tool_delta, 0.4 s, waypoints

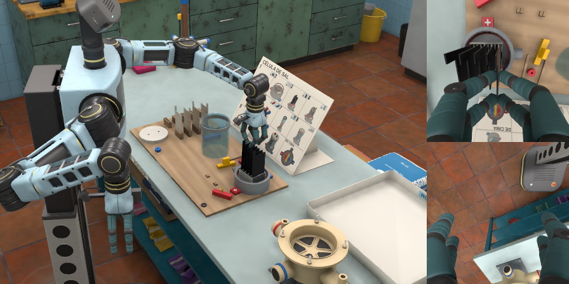R -223 930 1063, 0 100 0, -10 0 100, 112, tips 19 -66 131, 19 66 131, -19 66 131, -19 -66 131. L 144 1072 1697, 0 100 0, -60 0 80, 0, tips 19 7 131, 19 -8 131, -19 -7 131, -19 6 131. Base. Camera 1248, 0 53 85, 100 0 0

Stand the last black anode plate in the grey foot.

R500500500t500500500i500500500m500500500r500500500 L500500500500500500520t500511500i500490499m500491500r500510500 B500500500
